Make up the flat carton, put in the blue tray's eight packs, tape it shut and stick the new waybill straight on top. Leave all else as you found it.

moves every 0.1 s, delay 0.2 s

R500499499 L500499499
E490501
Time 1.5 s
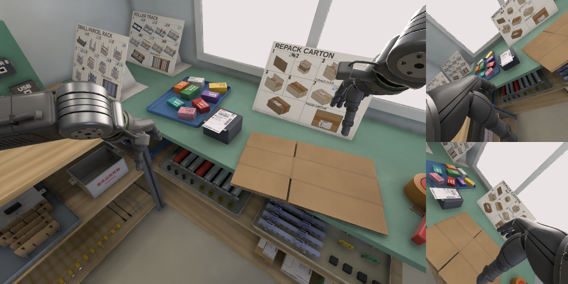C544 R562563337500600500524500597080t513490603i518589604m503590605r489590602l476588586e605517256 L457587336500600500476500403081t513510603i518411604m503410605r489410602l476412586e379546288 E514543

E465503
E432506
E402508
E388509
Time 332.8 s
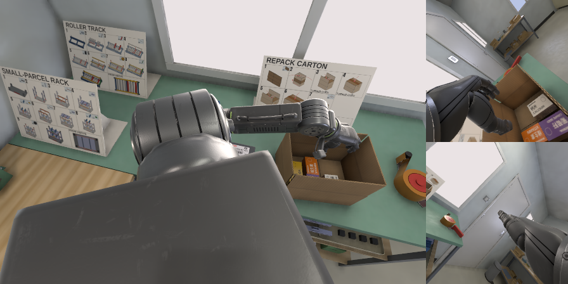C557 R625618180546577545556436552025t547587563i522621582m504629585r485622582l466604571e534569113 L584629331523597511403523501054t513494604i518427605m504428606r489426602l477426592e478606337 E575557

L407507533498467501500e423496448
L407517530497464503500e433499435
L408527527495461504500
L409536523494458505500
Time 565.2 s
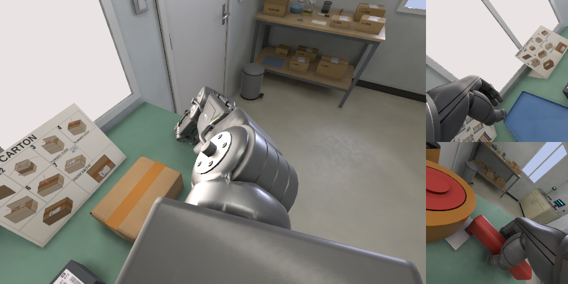C549 R486685407500600501579500562015t513519604i518549606m504545606r490550602l477548592e495583353 L370597203479596521569530433014t513474604i518448605m503447605r489447602l477445592e435547117 E425549

Rt505540480i498477489m500490494r500496499l500498499
Rt504533483i499478489l500497499
Ri499477488l501495498
Ri499478489m501497499r500498500
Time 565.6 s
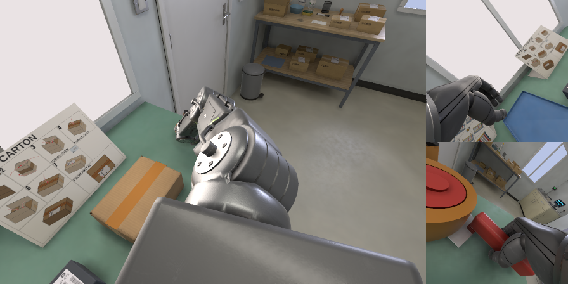C549 R486686406500600500579500562001t513529602i517546604m503540602r490547601l477550592e495583352 L370597203479596521569529433014t513474604i518448605m503447605r489447602l477445592e435547116 E425549

hold
Rr500498499
R501500499500501500500
hold
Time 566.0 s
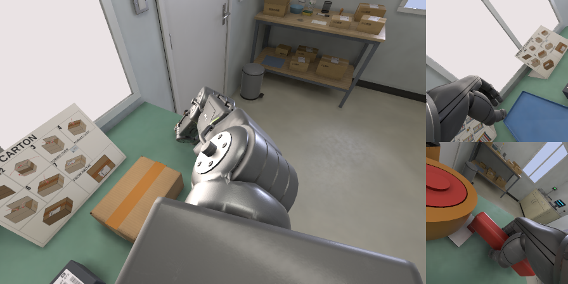C549 R486686406500600500579500562001t514529603i517546604m503540602r490544600l477549591e495583352 L370597203479596521569530433014t513474604i518448605m503447605r489447602l477445592e435547116 E425549

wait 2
R497499498500493500500
R493498497500487500500
R493498497499487501500t502531484m501496498l502496499
hold
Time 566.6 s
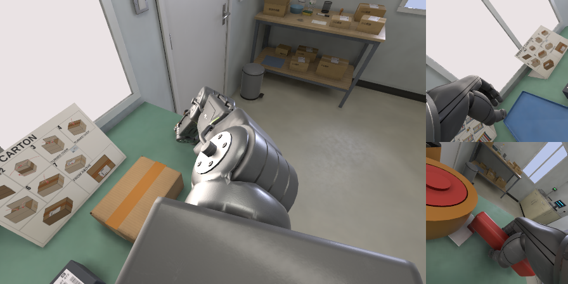C549 R486685406500600501577499564001t514529603i517546605m504540602r490544600l477548591e496583352 L370597203479596521569530433014t513474604i518448605m503447605r489447602l477445592e435547116 E425549

hold
R500498499500499500500
Rt500530484
hold
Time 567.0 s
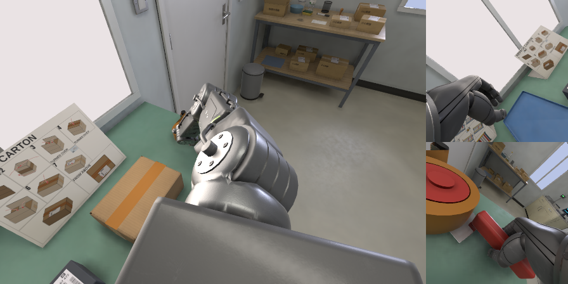C549 R484685406500600500571500571001t515529603i517546605m505539602r490544600l478547591e497581353 L370597203479596521569529433014t513474604i518448605m503447605r489447602l477445592e435547116 E425549

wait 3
R500499499t499530484
hold
hold
R500498499
hold
hold
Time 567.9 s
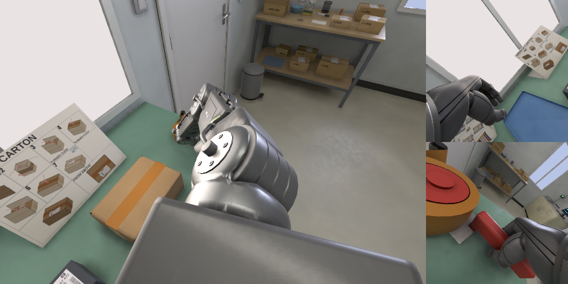C549 R484685406500600500571500570001t514529603i517546605m505539602r490544600l477547591e497582353 L370597203479596521569529433014t513474604i518448605m503447605r489447602l477445592e435547116 E425549

hold
Rt499516494i500488495m500498499l501499500
Rt500501500i500499500m500499500l500500501
Rt500499500i500501500m500501500r500501500l500501500
Rt500499500i499501500m500502500r500502500l500502500
Rt499500499i500501499m500502499r500503500l500501499
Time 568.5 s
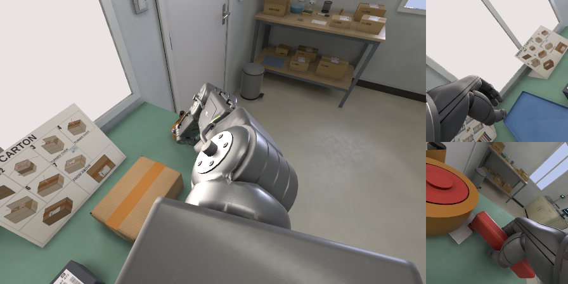C549 R484685406500600500571500570004t515527603i517548605m505540603r490544600l477548592e497581353 L370597203479596521569529433014t513474604i518448605m503447605r489447602l477445592e435547116 E425549

Rt499499500i500502500m500503500r500504500l500503500
Rt499492501i500510500m501516502r500510501l500510500
R501499499t499483501i500518500m500521502r500512502l499513501
Rt499482501i500520500m499527501r500516502l500517500
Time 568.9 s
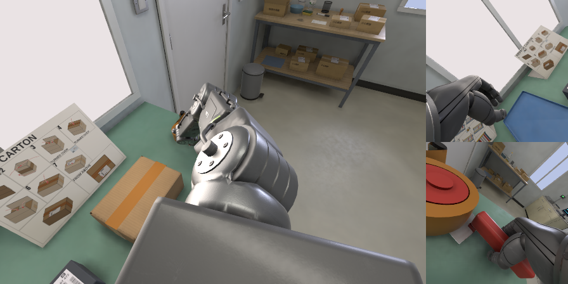C549 R484685406500600500571500571009t514525603i517550605m505543603r490548600l477550591e497581353 L370597203479596521569529433014t513474604i518448605m503447605r489447602l477445592e435547116 E425549

Rt499490500i500512500m498517500r500512501l500513500
Rt499498500i500504500m498508500r500510500
Rm499500501r500506500l500504500
hold
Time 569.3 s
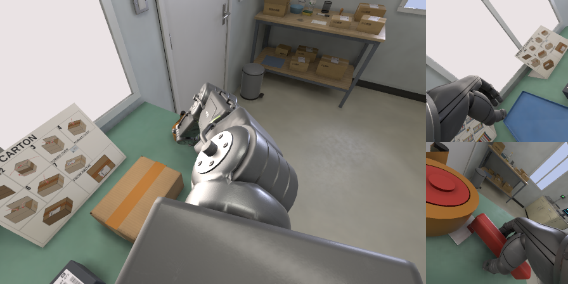C549 R484685406500600500571500571048t513509604i517570605m504570604r490564602l477568592e497581353 L370597203479596521569530433014t513474604i518448605m503447605r489447602l477445592e435547116 E425549

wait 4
R501500499
hold
hold
hold
R500500500
hold
hold
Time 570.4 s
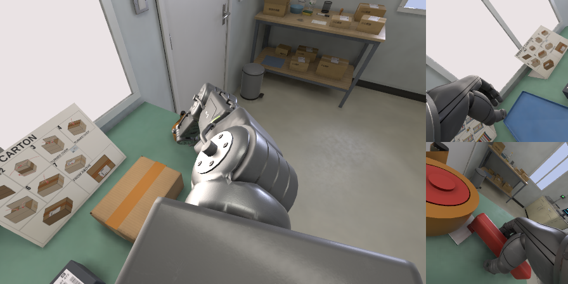C549 R484685406500600500571500571046t512510604i517569605m503569605r490569602l477571592e497581353 L370597203479596521569529433014t513474604i518448605m503447605r489447602l477445592e435547116 E425549

R501492499
R501477499
R501459499
R501444499
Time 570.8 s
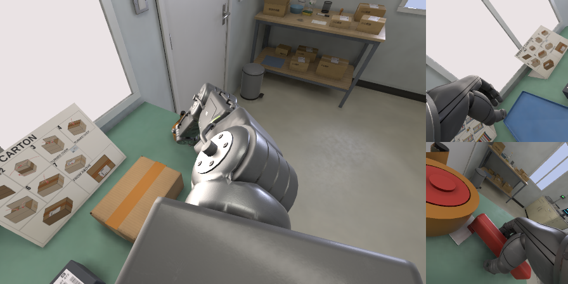C549 R484684406500600500571500571046t512510604i517569605m503569605r490569602l477571592e497581353 L370597203479596521569529433014t513474604i518448605m503447605r489447602l477445592e435547116 E425549

R501446499
R501462499
hold
hold
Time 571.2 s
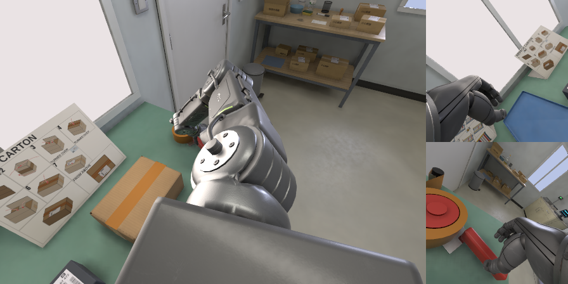C549 R484669406500600500571500571046t512510604i517569605m503569605r490569602l477571592e505569358 L370597203479596521569530433014t513474604i518448605m503447605r489447602l477445592e435547116 E425549

hold
hold
B500499499
B502493489
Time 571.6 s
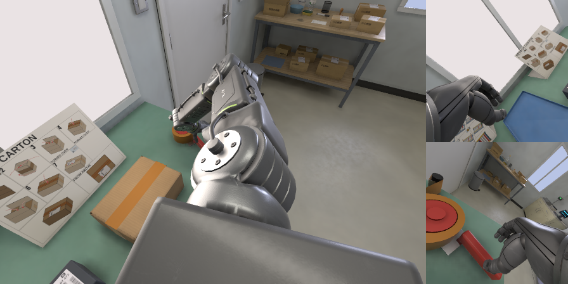C549 R484666406500600500571500571046t512510604i517569605m503569605r490569602l477571592e508566358 L370597203479596521569529433014t513474604i518448605m503447605r489447602l477445592e435547116 E425549

B506482472
B509472455
B510467448
B509470452
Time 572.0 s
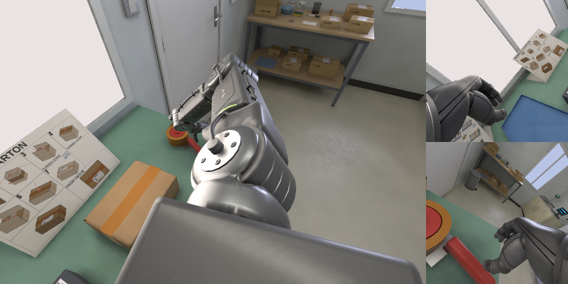C548 R484665407500600501571499571046t512510604i517569605m503569605r490569602l477571592e507567361 L370597204479595521569530434014t513474604i518448605m503447605r489447602l477445592e435547120 E425549

B506478467
B503491485
hold
hold
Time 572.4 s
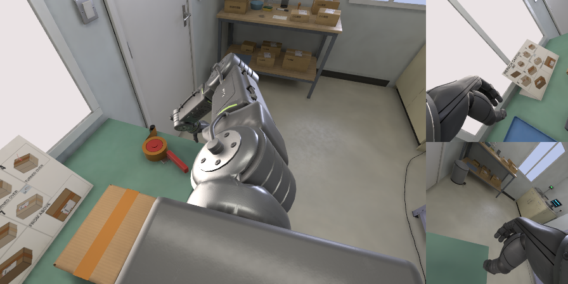C549 R484668404500600499571501571046t512510604i517569605m503569605r490569602l477571592e508566354 L370596202479596520569529433014t513474604i518448605m503447605r489447602l477445592e436547111 E425549

R499497496
hold
hold
hold
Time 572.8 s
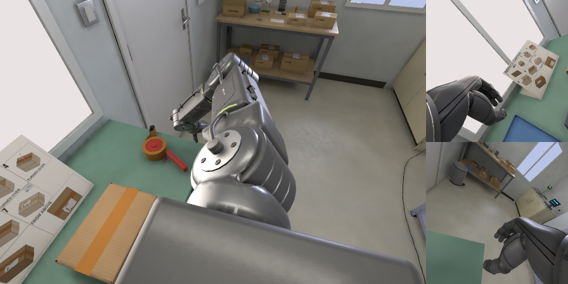C548 R484665407500600500571500571046t512510604i517569605m503569605r490569602l477571592e508566361 L370597203479595521569530434014t513474604i518448605m503447605r489447602l477445592e435547118 E425549

hold
hold
hold
hold
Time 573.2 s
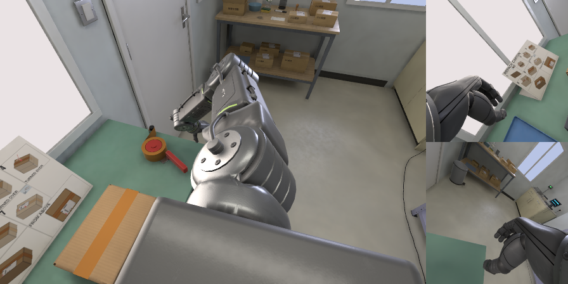C549 R484667405500600500571500571046t512510604i517569605m503569605r490569602l477571592e508566358 L370597203479596520569529433014t513474604i518448605m503447605r489447602l477445592e435547116 E425549

hold
hold
hold
E509502
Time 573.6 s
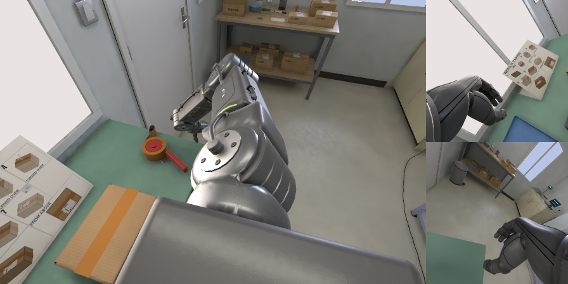C549 R484666406500600500571500571046t512510604i517569605m503569605r490569602l477571592e508566358 L370597203479596521569529433014t513474604i518448605m503447605r489447602l477445592e435547116 E425549

E528506
E557512
E588518
E617524
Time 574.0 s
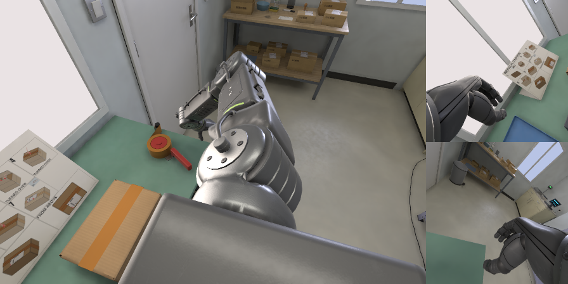C549 R494666406500600500575500567046t512510604i517569605m503569605r490569602l477571592e515566358 L369596210480596522565530430014t513474604i518448605m503447605r489447602l477445592e429547120 E428549

E642529
E659532
E670534
E671534
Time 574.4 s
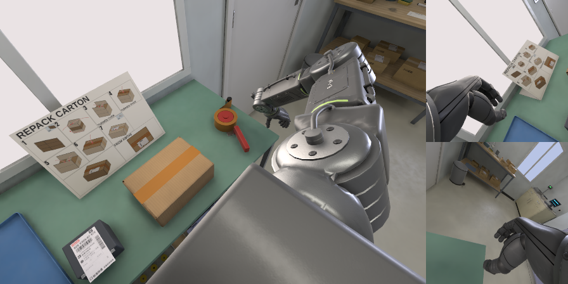C555 R575664388500600500597500525046t512510604i517569605m503569605r490569602l477571592e571564335 L373595272492596528525529408014t513474604i518448605m503447605r489447602l477445592e385545164 E456555

E665533
E651531
E630527
E602521
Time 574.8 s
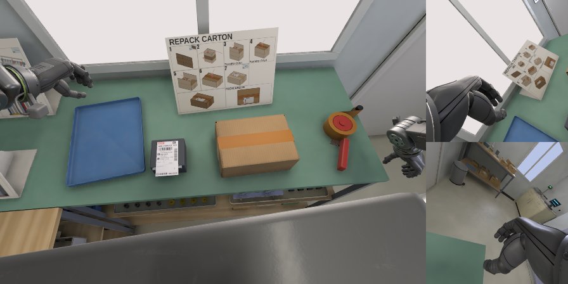C563 R656662301500600500590500456046t512510604i517569605m503569605r490569602l477571592e619562263 L427592344513596527459529414014t513474604i518448605m503447605r489447602l477445592e366543254 E496563

E569514
hold
hold
hold
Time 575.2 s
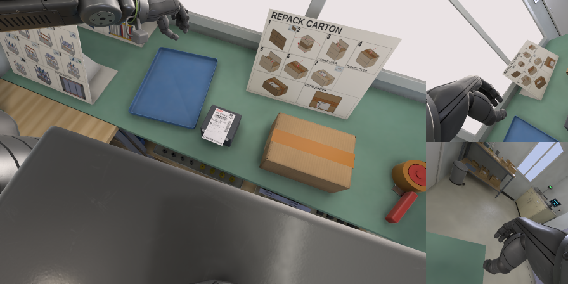C568 R669661231500600500564500423046t512510604i517569605m503569605r490569602l477571592e619561211 L478591363522596519427529438014t513474604i518448605m503447605r489447602l477445592e385541306 E520568

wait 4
Li500498501
Lt500507502i501490503m500495502r501503498l500501500
Lt500520502i501479502m501484502r502515488l503509496
Lt500531500i502469499m502472501r502522470l506521483
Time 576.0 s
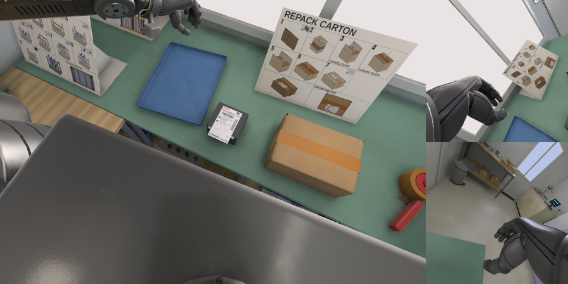C568 R668661225500600500561500421046t512510604i517569605m503569605r490569602l477571592e618561207 L482591364523596518425529440015t513474604i518447606m503447605r489447602l477445592e388541310 E522568

Lt500530498i502474497m502472500r501516461l506521469
Li501483497m502478498r501504469l502512465
Lr500498482l500503477
Lr500498494
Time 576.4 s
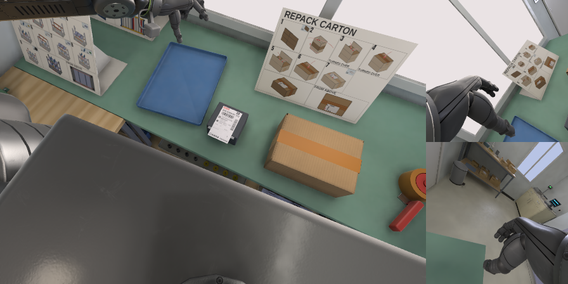C568 R668661225500600500561500421046t512510604i517569605m503569605r490569602l477571592e618561207 L482591364523596518425529440076t512505605i520415606m505418607r491469567l483468569e388541310 E522568

Lr500499497l500499497
R498497509503497501500 L504507498503504497500t500491501i500505500m500505500r500500498l500499497
R495492528508490505500 L515524496510513492500t500486501i500510500m500511500
R492487546513484507500 L525539492516522488500t500485501i500510500m500512500
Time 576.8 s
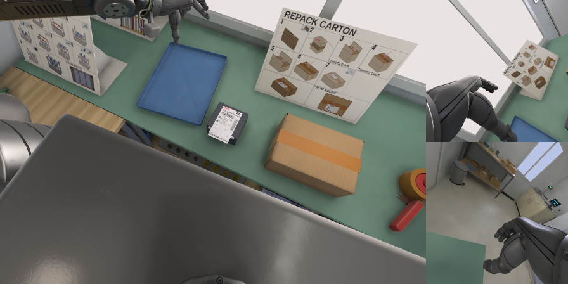C568 R668661225500600500561500421046t512510604i517569605m503569605r490569602l477571592e618561207 L482591364523596518425530441081t512510603i520413605m506411605r492466556l482467552e388541310 E522568

R490486553515482509500 L530545486517525486500t500488500i500507499m500512500
R489486551515483508500 L529542480514524486500t500488500i500507499m500512500
R488487546515484507500 L526538477511521487500t500487500i500511500m500512500
R486486547516484507500 L526536473510520487500t500494500i500511500m500512500
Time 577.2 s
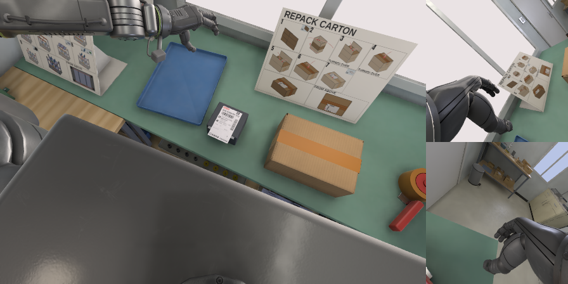C568 R666657240490599514573516434046t512510604i517569605m503569605r490569602l477571592e619558206 L492603361541587526419548466053t513492605i519426605m505427605r491466555l482467550e391551314 E522568

R481483555519482509500 L531539464509520484500t500496500i500510500m500505500
R476480564523480510500 L536541454508519481500t500497500i500505500m500505500
R470478571526479510500 L538540444504516479500i500501500m500502500
R465477572528479510500 L537537437500510479500t501486497i500506499m500508498r500500499l501500499
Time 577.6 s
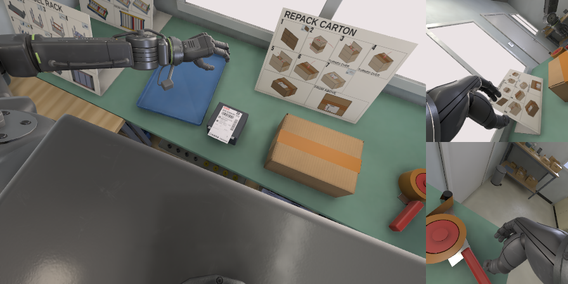C568 R662653255480594527581531450046t512510604i517569605m503569605r490569602l477571592e619557206 L501613353557579524422561487035t513485605i519437605m505437605r491466555l482467550e393565313 E522568

R461477571530479509500 L533534432496501479500t500499500i500501500m500501500r500500501l501500500
R457477568531479509500 L527534431493491480500
R453477566532480508500 L516536436493479481500r500500501
R450477564533480506500 L503541444494468483500
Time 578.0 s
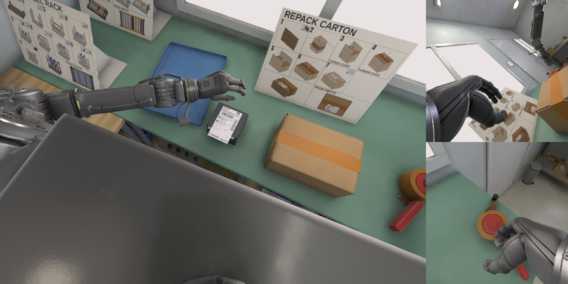C569 R651646278463580546585550482046t512510604i517569605m503569605r490569602l477571592e619556206 L513624333575563517437577495024t513477604i519441605m505441605r491466555l482467550e399589302 E522568

R446479562535481505500e500509512 L486548455496459487500
R444480558535482503500 L472553465498454492500
R445483551534483501500 L462553473500455498500
R447485545533485499500 L459551478502459501500
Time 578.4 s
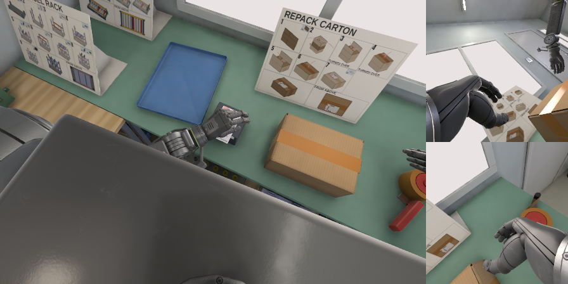C568 R635639300445558561581555520046t512510604i517569605m503569605r490569602l477571592e619558209 L515636317578550539458586473030t512482605i519439605m505439605r492466556l482467550e408612265 E522568

R448488539532485497500 L460545481502465503500
R448489533534485495500 L462538483502470504500
R449491527535485492500 L467530485501476504500
R451494517538484487500e436593493 L477519490501484504500
